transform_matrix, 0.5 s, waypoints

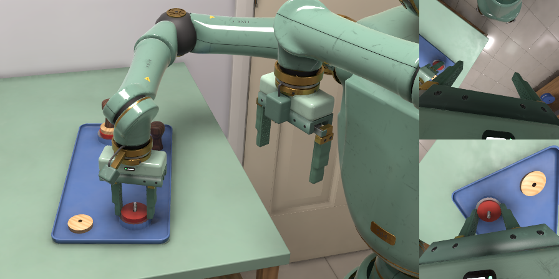R 548 -266 30, 0 0 -100, 71 -70 0, 49. L 411 -28 229, 0 0 -100, 0 100 0, 110. Base. Camera 1018 554 775, -52 -67 -53, -80 60 3
right matrix: 0.701 0.713 -0.002 0.548 0.713 -0.701 -0.002 -0.266 -0.003 0.000 -1.000 0.030; gripper: 0.049
left matrix: -1.000 -0.003 -0.001 0.411 -0.003 1.000 0.000 -0.028 0.001 0.000 -1.000 0.229; gripper: 0.110
base: 0.000 0.000 0.000

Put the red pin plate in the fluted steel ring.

right matrix: 0.701 0.714 -0.002 0.548 0.714 -0.701 -0.002 -0.266 -0.003 0.000 -1.000 0.036; gripper: 0.059
left matrix: -1.000 -0.003 -0.001 0.411 -0.003 1.000 0.000 -0.027 0.001 0.000 -1.000 0.229
